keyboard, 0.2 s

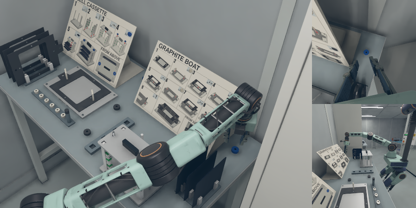R 297 1019 848, 6 97 23, 98 -1 -22, 42. Base. Camera 1135, 1 70 71, 100 -1 0

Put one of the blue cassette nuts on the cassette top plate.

> d11 f26 w10 i1 e4 j1
